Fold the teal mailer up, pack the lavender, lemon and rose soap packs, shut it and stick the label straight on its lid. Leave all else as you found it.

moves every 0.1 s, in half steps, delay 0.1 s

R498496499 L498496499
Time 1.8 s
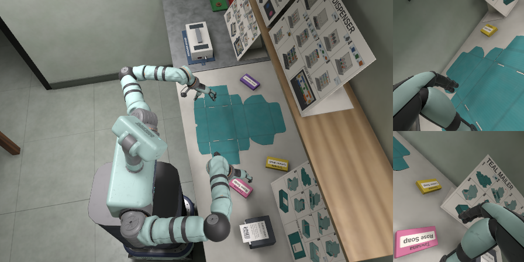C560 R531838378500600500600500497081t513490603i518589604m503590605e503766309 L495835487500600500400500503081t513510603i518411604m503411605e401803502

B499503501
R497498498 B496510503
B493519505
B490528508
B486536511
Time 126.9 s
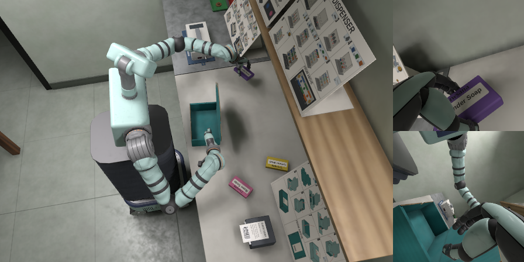C560 R501845436511581557474447581028t513519605i517559605m503560605e452853355 L549855547510597479425493435055t512494604i518427605m504427605e458818570

L404500483493510525500t501485499i500509500
L404500483493512525500t501480498i500512499m500507499
L404500483493514525500t502477497i500514499m500508499
L406496477491516524500t502476497i500515499
L409490470490520520500
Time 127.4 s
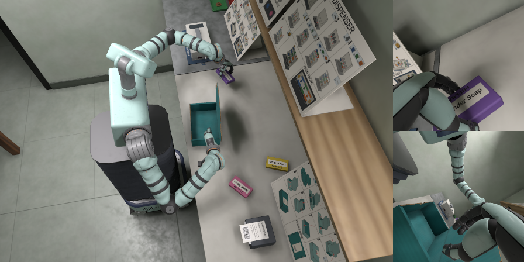C560 R501845436511581557474447581028t513519605i517559605m503560605e452853355 L523856542487596474421474444055t512494604i518427605m504427605e446814580

L413482462488528516500t502477497i499514499
L416476455486534515500
L419474451486536515500t502478497
L421472448486536512500t501479498i500513499
L424472445484536510500t501480498
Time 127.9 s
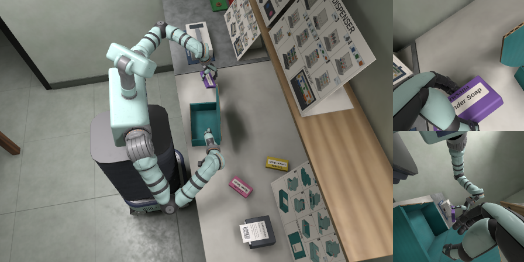C560 R501845436511581557474447581028t513519605i517559605m503560605e452853355 L498852531467590471414458470055t513494604i518427605m504427605e436808586

L429474444485536509500i500512499m500507499
L447482438489528501500t501481498
L468490427492520494500e528526487
L493500415497510485500e551540474
L512508410499502476500t501482498e564548461
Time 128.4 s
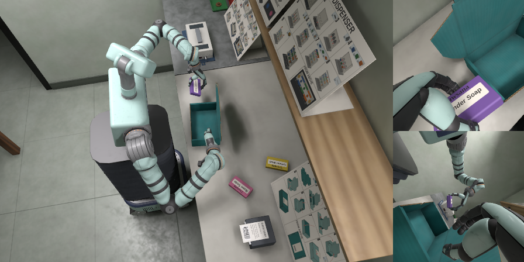C560 R501845436511581557474447581028t513519605i517559605m503560605e452853355 L482847515457586473411455499055t513494604i518427605m504427605e436808586

L520510406499498472500i499511500e568550449
L523512406501496470500e572552437
L523512406500496467500e570550427
L523512406500496467500e565550421
L524510404500496467500t501480498i500513499e559548412
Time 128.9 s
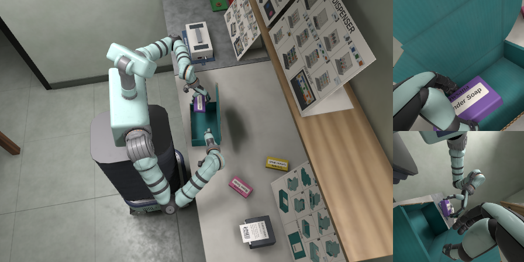C560 R501845436511581557474447581028t513519605i517559605m503560605e452853355 L489851489481595474402480498055t513494604i517427605m504427605e455821571

L521512412501496470500e545546413
L510506445499496482500
hold
hold
hold
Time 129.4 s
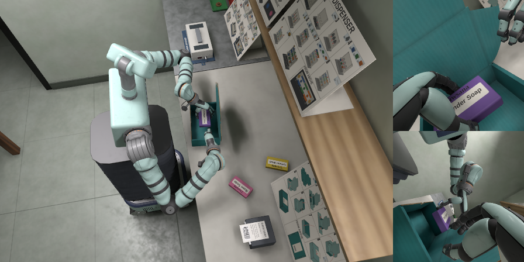C560 R501845436511581557474447581028t513519605i517559605m503560605e452853355 L494854471501597474400500495055t513494604i518427605m504427605e465830554

hold
Lt500481498i500512499
L500498500
hold
hold
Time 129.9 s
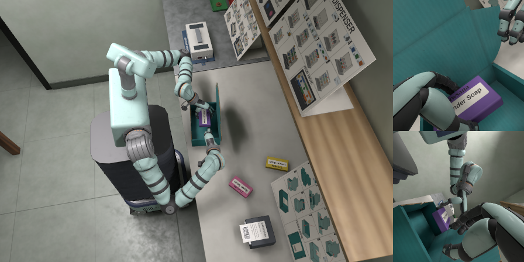C560 R501845436511581557474447581028t513519605i517559605m503560605e452853355 L494854472501597474400500495055t512494604i518427605m504427605e465830554

Lt501482499i500511500
hold
L499496502
L499510502t501480498i500512499
L497532500t502476497i499514499m500508499
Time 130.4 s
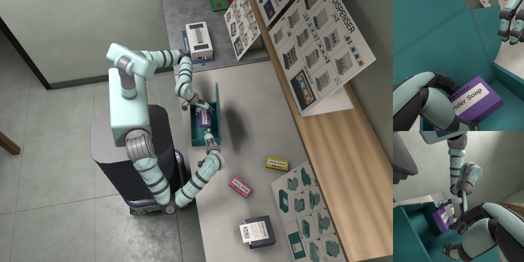C560 R501845436511581557474447581028t513519605i517559605m503560605e452853355 L494854472501597474400500495055t512494605i518427605m504427605e465830555

L497546500t502475497i499516499m500509499
L498550503
L496548502i500515499
L497546500
L498540499
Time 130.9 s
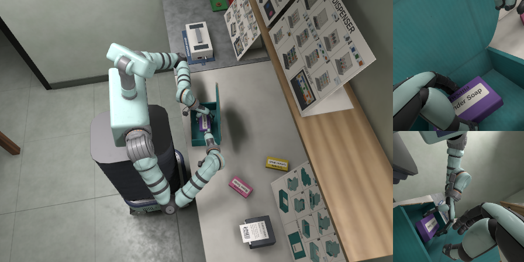C560 R501845436511581557474447581028t513519605i517559605m503560605e452853355 L494868472501597474400500495055t512494605i518427605m504427605e459837555

L499530502
L499520502
L497516500
L497508500
hold
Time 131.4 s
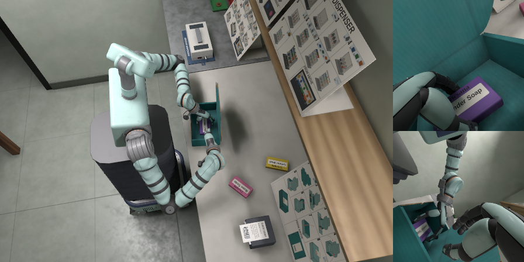C560 R501845436511581557474447581028t513519605i517559605m503560605e452853355 L494876472501597474400500495055t512494605i518427605m504427605e456841555

L497498500
hold
hold
R505498458498500499500t500495500i500506500m500505500 Lt501488500i500507500m500504500
R511502417497500498500t500489500i500511500m500511500 Lt500501500i500501500m500501500
R516504408496502499500t500484500i500516500m500516500 Li500499500m500499500
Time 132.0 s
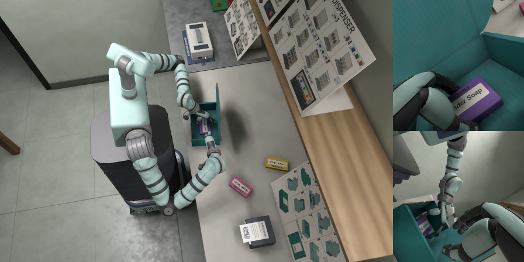C560 R502845430511582556474448581033t513517605i518562606m503562605e451852353 L494876472501596474400500495056t512495605i518427605m504427605e456842555

R524504414493506499500t500482500i500517500m500517500 L497492500t500501500i500498500m500498500
R542506436487512500500e506478482 L499468502t500501500i500497500m500497500e516482502
R564508461483518499500 L499440502t500502500i500497500m500497500
R582510480478524498500 L500428503t500507500i500494500m500494500
R591512490474528500500 L499426502500502500500t501506500
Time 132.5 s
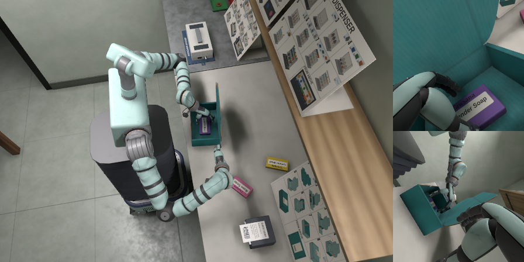C560 R515848412517587546483457588071t513497605i518581606m503581605e450845345 L494867472501596474400500495062t512498605i518423605m504423605e458839555

R595512493474530500500 L495430506499504504500
R593512494474532497500 L490434515498506509500
R594510497474532497500e559486531 L480446535494512521500
R595510498475530496500 L469456552488520531500
R595508506476526491500 L465462561486522537500
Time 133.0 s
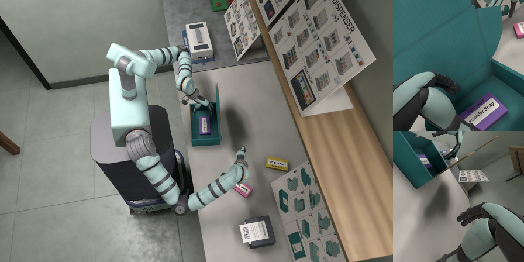C560 R542853409525595518509479597072t513496605i518581606m503581605e466840350 L491851477488595471401488503072t513504605i518419605m504419605e462828560

R594506513477522487500 L462464562486522540500t500499500i500499500
R593506517479516481500 L469458549491516528500
R592504522480512477500 L480450535493508509500
R591504526480510474500 L493438525493502487500
R586502527480508474500 L502434517493498469500e474482523
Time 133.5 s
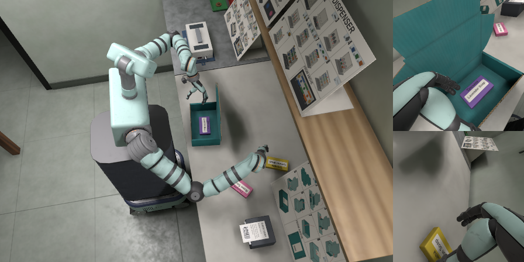C560 R569856412540592495523495597072t513496605i518581606m503581605e482836364 L483839490465587465406470519072t513503605i518418605m504419605e452815576

R550500517488506483500 L502458507494498478500
R515496507
L498496499
hold
R497498500498500499500
